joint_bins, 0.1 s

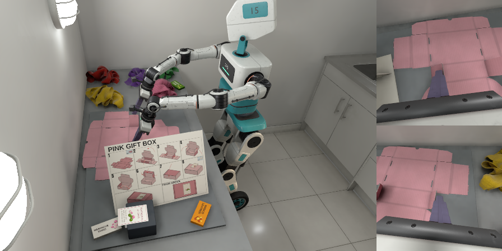R joints 90 -5 -88 39 72 -71 56, 697 16 967, 44 4 -90, -13 -99 -11, 0. L joints 99 24 -112 43 109 -60 9, 726 260 962, 38 -11 -92, -13 -99 7, 0. Torso joints 367. Base. Camera 807 1329 1932, -25 -74 -63, -96 28 6

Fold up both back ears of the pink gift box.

124 131 129 134 127 135 132 1 128 127 122 131 135 134 129 0 129 128 128 128
